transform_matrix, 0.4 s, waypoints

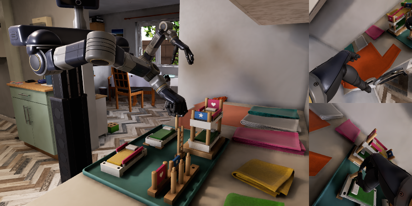R 508 102 88, 9 0 -100, 100 0 9, 0, tips 18 35 106, 20 53 108, 7 45 64, -10 42 58, -22 41 52. L 349 454 311, 0 0 -100, -100 0 0, 96, tips 15 12 123, 21 -106 124, 4 -106 125, -13 -107 122, -28 -104 102. Base. Camera 888 -669 374, -53 81 -25, 84 54 -1
right matrix: -0.003 0.996 0.088 0.508 1.000 0.003 -0.003 0.102 -0.003 0.088 -0.996 0.088; gripper: 0.000; thumb: 0.018 0.035 0.106; index: 0.020 0.053 0.108; middle: 0.007 0.045 0.064; ring: -0.010 0.042 0.058; little: -0.022 0.041 0.052
left matrix: 0.001 -1.000 -0.002 0.349 -1.000 -0.001 0.000 0.454 0.000 0.002 -1.000 0.311; gripper: 0.096; thumb: 0.015 0.012 0.123; index: 0.021 -0.106 0.124; middle: 0.004 -0.106 0.125; ring: -0.013 -0.107 0.122; little: -0.028 -0.104 0.102
base: 0.000 0.000 0.000

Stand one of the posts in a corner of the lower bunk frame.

right matrix: -0.003 0.997 0.083 0.508 1.000 0.004 -0.006 0.101 -0.006 0.083 -0.997 0.080; thumb: 0.018 0.037 0.104; index: 0.020 0.049 0.106; middle: 0.007 0.045 0.065; little: -0.021 0.041 0.052
left matrix: 0.001 -1.000 -0.002 0.350 -1.000 -0.001 0.001 0.454 -0.001 0.002 -1.000 0.311
